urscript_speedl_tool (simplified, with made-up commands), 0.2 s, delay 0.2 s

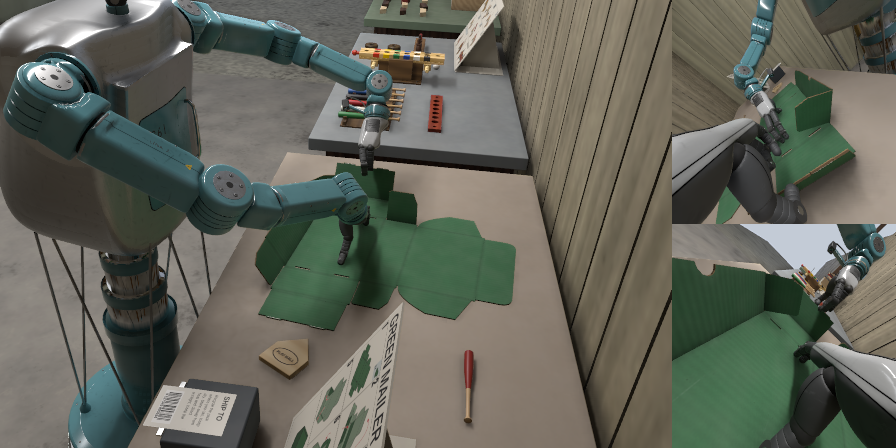R 58 780 1157, 3 100 2, 30 -3 95, 96, tips 15 -37 105, 21 129 107, 4 131 108. L 94 709 1376, -1 99 -12, 12 12 99, 29, tips 16 -16 107, 16 -77 107, 6 -43 74. Base. Camera 777, 1 53 85, 100 -3 0

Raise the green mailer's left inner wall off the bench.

right: speedl(in_tool([0.000, 0.000, 0.000, 0.00, 0.00, 0.00]), a=5)
right: rq_move(0)
right: set_thumb([0.000, 0.000, 0.000])
right: set_index([0.000, 0.000, 0.000])
right: set_middle([0.001, -0.005, -0.001])
left: speedl(in_tool([-0.006, 0.064, 0.133, 0.26, 0.00, -0.04]), a=5)
left: rq_move(179)
left: set_thumb([0.000, 0.000, 0.000])
left: set_index([0.000, 0.000, 0.000])
left: set_middle([0.000, 0.000, 0.000])
set_base([0.000, 0.000, 0.00])
